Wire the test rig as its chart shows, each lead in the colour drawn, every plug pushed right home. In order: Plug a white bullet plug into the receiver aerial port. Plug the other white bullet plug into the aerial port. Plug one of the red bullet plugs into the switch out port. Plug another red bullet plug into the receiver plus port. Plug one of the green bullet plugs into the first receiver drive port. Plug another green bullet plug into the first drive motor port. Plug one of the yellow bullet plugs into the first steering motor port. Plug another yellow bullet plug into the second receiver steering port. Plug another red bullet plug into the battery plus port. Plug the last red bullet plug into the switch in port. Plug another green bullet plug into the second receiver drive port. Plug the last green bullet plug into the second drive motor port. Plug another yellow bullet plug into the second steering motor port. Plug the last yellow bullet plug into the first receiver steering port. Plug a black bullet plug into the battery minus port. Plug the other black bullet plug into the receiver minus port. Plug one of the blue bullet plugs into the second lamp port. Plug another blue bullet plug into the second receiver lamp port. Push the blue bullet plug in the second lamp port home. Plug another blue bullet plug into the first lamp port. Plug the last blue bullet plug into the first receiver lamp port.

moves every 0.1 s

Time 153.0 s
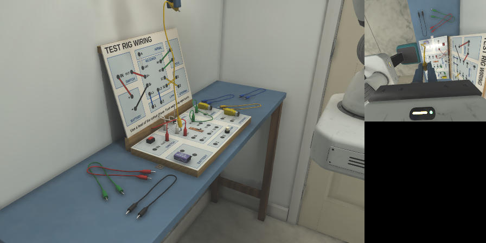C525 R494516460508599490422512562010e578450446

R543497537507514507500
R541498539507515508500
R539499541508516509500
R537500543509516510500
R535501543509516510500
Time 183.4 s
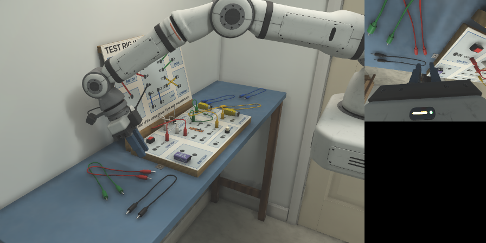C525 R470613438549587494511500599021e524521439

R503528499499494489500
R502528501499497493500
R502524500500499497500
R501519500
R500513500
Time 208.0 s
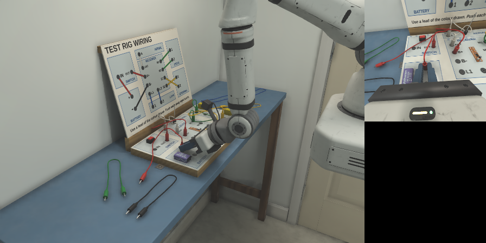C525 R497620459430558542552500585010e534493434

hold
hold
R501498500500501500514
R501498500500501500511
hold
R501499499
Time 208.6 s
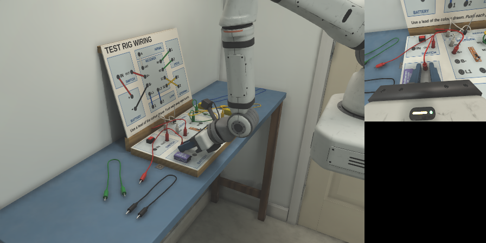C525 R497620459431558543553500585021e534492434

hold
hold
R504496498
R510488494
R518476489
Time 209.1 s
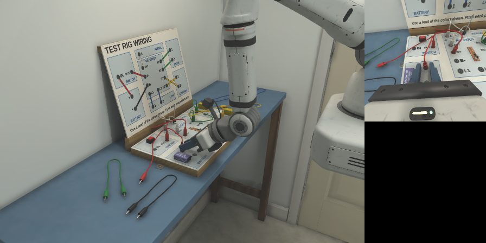C525 R499618458431558543553500585021e535491433

R526464485
R526456485497501501500
R519454489491504502500
R509462494487507502500
R502475497488507502500
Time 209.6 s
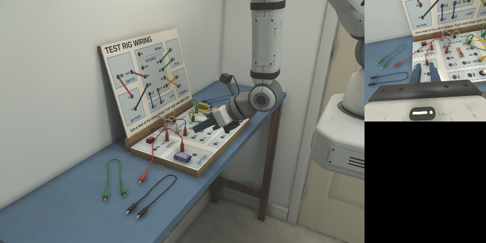C525 R508598452432561540556509582021e551469429

R498486498490506501500
R497490499490505501500
R495489498488506501500
R491489496485508501500
R485490493483510501500
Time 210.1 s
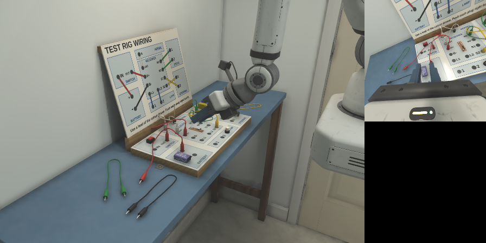C525 R506592451434567534565527571021e560461432

R483494493482510500500
R482496493481510499500
R481498492481510498500
R481498491482510497500
R481499491482511497500
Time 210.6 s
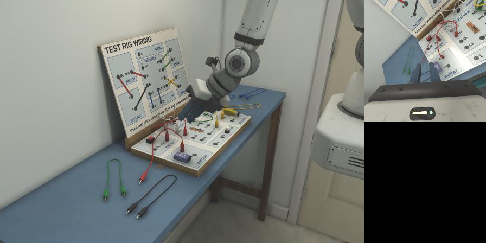C525 R497590447441577523576544547021e564457435

R480499492482511496500
R480500492482510495500
R480500491482510494500
R480501491482510494500
R480503491482511493500
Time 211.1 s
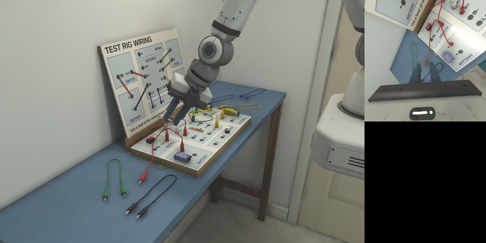C525 R487590443451587508586548517021e563459438

R480506492483510492500
R481508491484510491500
R482509491485510490500
R484512493485510489500
R486514494485510488500
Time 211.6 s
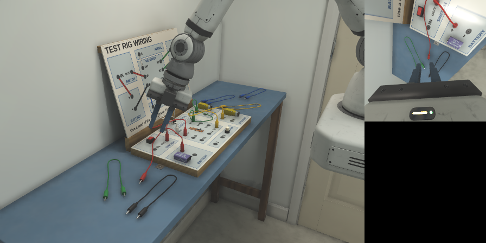C525 R478595439465593490593534489021e555466441

R490515495487509489500
R493513496491507491500
R496512498493506492500
R497511498494505493500
R496514498493505492500
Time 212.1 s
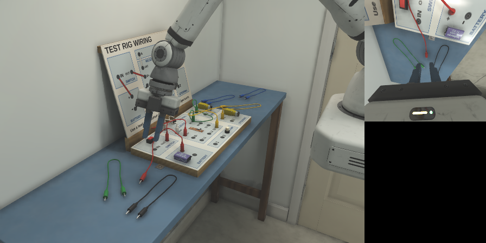C525 R475601438479595478595515473021e547474444

R495521497493506490500
R495525498493505490500
R495523498496503493500
R497515499498502497500
hold
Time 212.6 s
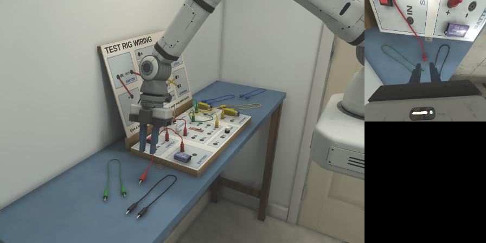C525 R472612437489595471594500465021e539485447

R500501500
hold
hold
R499503497497499501500
R498507495494499502500
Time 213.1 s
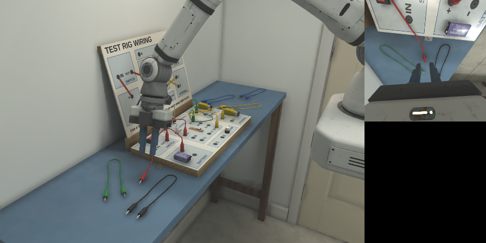C525 R472613436489594468594500465021e538486447

R497511494490499503500
R496511493487499505500
R496512492484499506500
R496513492483499506500
R496516492484499505500
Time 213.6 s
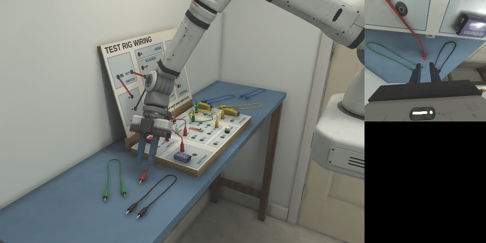C525 R470619432482583447594500467021e535494453

R496519492487500505500
R497519493
R499516495497500501500
R500511497
R500507499
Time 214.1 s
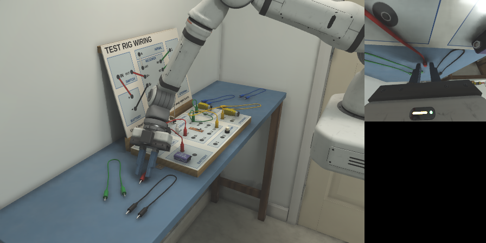C525 R469627430479576439594500467021e531503455

hold
hold
hold
R500500500500500500478
hold
hold
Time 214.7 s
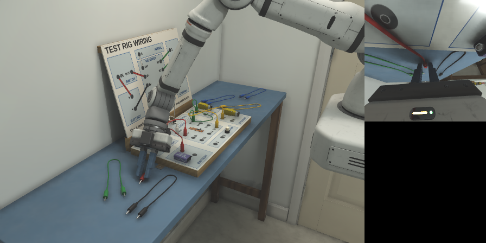C525 R469627430479576439594500467012e531504455

hold
hold
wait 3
R501499500
R501496500
R500492500
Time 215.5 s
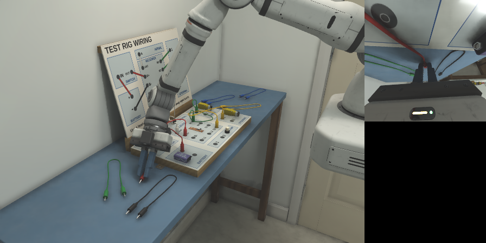C525 R469626430479577439594500467010e531504455

R500484500
R500477500
R500472500
R501474500
R500483500
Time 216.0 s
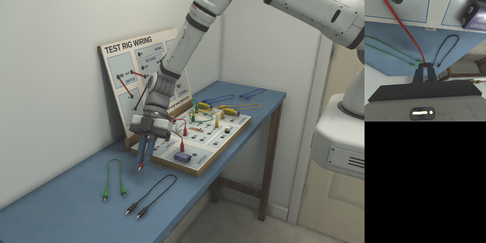C525 R469615430479577439594500467010e534495455

hold
hold
hold
hold
R501489502502500503500
R501480503505499506500
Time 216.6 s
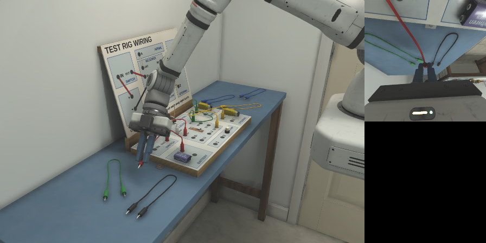C525 R469614430478577440594501467010e535493454

R501478503507498507500
R501484502508497507500
R500488502508497507500
R500488502508497507500
R501486503511496509500
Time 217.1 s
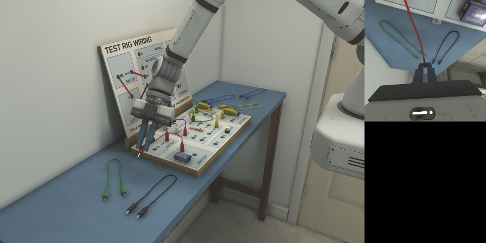C525 R469605431471581449595517473010e541483451

R501485504514495510500
R501484505516494511500
R501484506516493511500
R502484508517493510500
R502485510518494509500
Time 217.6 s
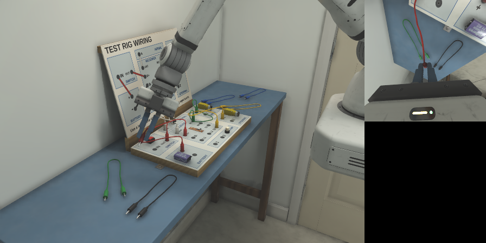C525 R470598434460586467592539490010e548473446

R503486511518494508500
R503489512518494507500
R503490515519493506500
R503492515519494505500
R503495514517495503500
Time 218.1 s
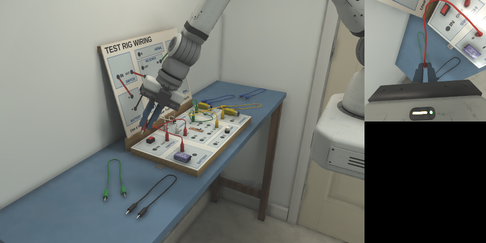C525 R471592441452587490586549515010e554466442

R503498512514496502500
R502499510512496502500
R503499511513496501500
R504499514516496500500
R504500517518495498500
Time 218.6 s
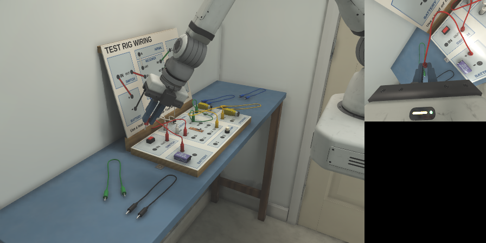C525 R472591447450586508583546533010e556465440

R505502518519495497500
R504503517520494496500
R504504516520494496500
R504505516520494495500
R504507516519494494500
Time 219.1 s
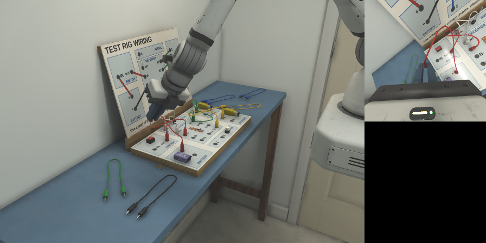C525 R474593455454583531581525553010e553467437

R504514515519495493500
R503525513518495491500
R502534510514496491500
R501539507
R501536503502500498500
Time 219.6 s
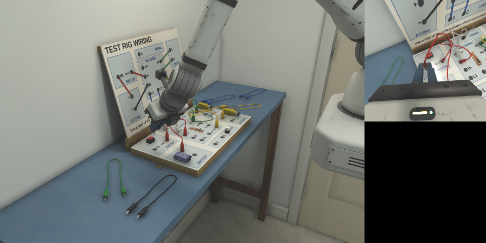C525 R476606461461579548578500562010e543478434

R501528501
R500517500
hold
hold
hold
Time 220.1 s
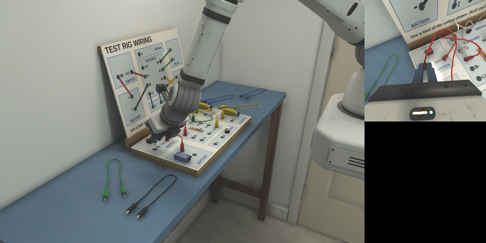C525 R476614462462579549578500562010e539484434

R500500499
hold
R500500500
hold
R500501501
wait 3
R499501499
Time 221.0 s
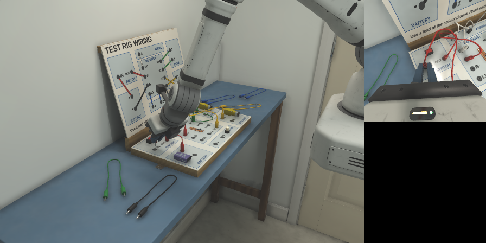C525 R476614462462579549578500562010e539484434

R498504499
R498506499
R499506500
R500505500
R500505500
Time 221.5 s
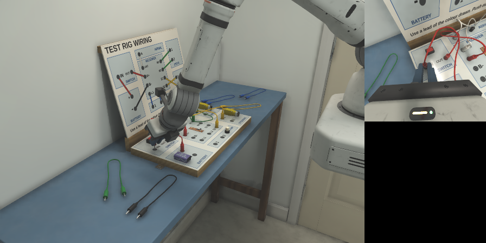C525 R475617461462579549578500562010e537486434

R500504500
R500504500
hold
hold
hold
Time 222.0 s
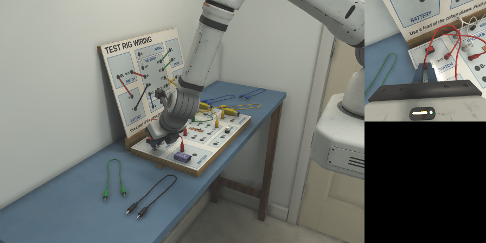C525 R475618462462578549579500562010e537488434

R500504500
R500508500
R500511500
R500511500500500500500
R500510500
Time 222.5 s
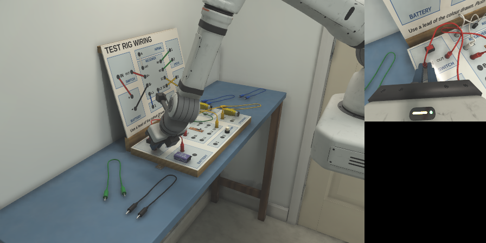C525 R475621461461578550579500562010e535490434

hold
R500502500
R500499500
R500498500
hold
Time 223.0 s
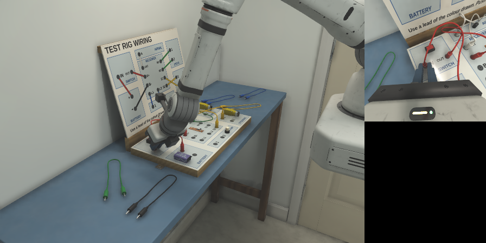C525 R475621462462578549579500562010e536490434

hold
R500498500500500500514
R500498500500500501512
hold
hold
hold
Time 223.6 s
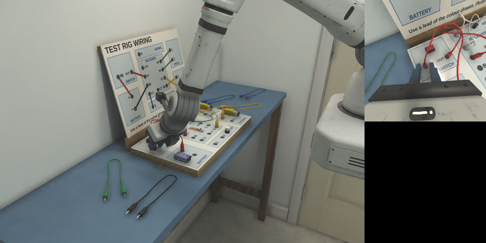C525 R475620462461578549579500562022e536489434

hold
R503496497
R508488491
R513476484
R518465478
R518456478498500501500
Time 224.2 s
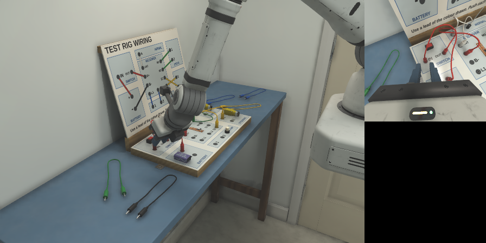C525 R479612456461578549578500562022e541481430

R514450482495499504500
R507453489492500507500
R502464495491501507500
R499474497490502506500
R497478498490502505500
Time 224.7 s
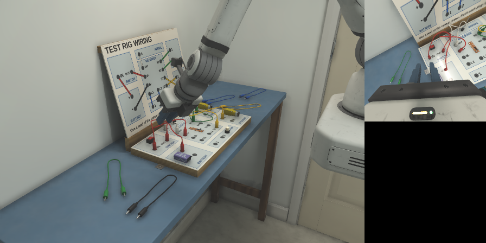C525 R483592450454579539578516561022e556464431

R497479498490502505500
R497481498490502505500
R497483497490502505500
R498484498490502504500
R497483498490502504500
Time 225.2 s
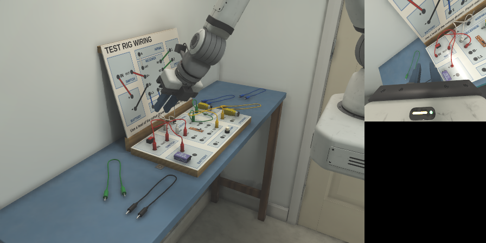C525 R482583449448581527578532554022e564458435

R496484497490501503500
R495484495490501503500
R494483496489502503500
R493484495489502503500
R490485493489501503500
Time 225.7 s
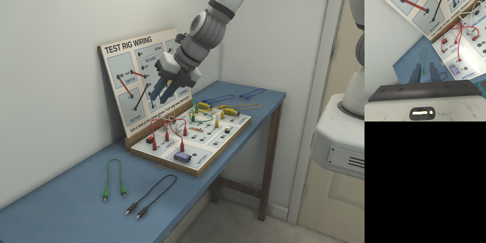C525 R479574447444582514577546544022e570454438

R488487491489500502500
R487487490489500502500
R486488489489500502500
R485490487489499500500
R483493486488499498500
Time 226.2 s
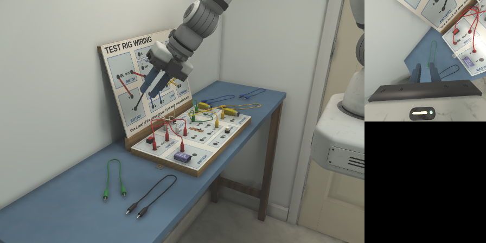C525 R472569442441580498575556535022e571453439

R482495486488499497500
R481496486488499497500
R480498484489499497500
R480500483489498495500
R480502483489498495500
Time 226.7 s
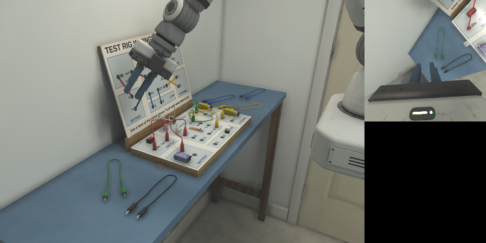C525 R463568434446582481578557525022e564458441

R480504484489498494500
R482508486490499493500
R483512486491499492500
R484514487492499491500
R486515488492499491500
